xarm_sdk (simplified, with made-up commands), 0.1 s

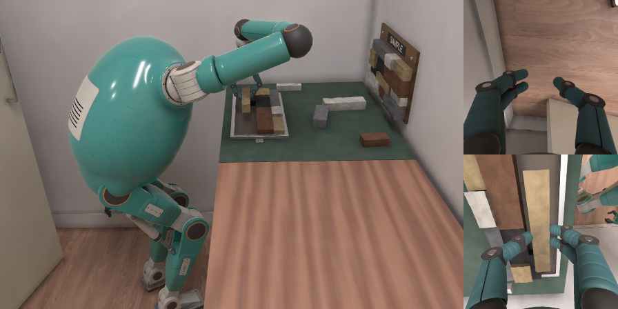R 364 -79 887, 0 0 -100, -87 50 0, 23, tips 0 -21 145, 12 19 146, -12 20 146. L -118 397 248, -3 7 -100, -48 -88 -5, 40, tips 0 29 146, 12 -28 147, -12 -28 147. Base. Camera -378 -1408 1484, 40 78 -49, 88 -47 -3
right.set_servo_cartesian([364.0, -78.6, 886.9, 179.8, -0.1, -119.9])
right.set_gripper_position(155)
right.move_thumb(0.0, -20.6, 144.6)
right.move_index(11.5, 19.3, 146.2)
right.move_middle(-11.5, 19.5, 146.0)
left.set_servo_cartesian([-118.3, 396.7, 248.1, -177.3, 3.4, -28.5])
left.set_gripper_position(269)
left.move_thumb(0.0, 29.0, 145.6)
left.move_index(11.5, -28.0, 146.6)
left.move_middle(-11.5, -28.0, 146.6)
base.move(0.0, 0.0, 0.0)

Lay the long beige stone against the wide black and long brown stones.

right.set_servo_cartesian([364.1, -77.6, 886.0, 179.7, -0.2, -119.9])
right.set_gripper_position(55)
right.move_thumb(0.0, 2.1, 134.6)
right.move_index(11.5, 0.7, 139.2)
right.move_middle(-11.5, 2.2, 139.4)
left.set_servo_cartesian([-118.4, 396.7, 248.0, -177.4, 3.4, -28.5])
left.set_gripper_position(272)
left.move_thumb(0.0, 28.7, 145.8)
left.move_index(11.5, -28.3, 146.7)
left.move_middle(-11.5, -28.3, 146.7)
base.move(0.1, 0.1, 0.0)
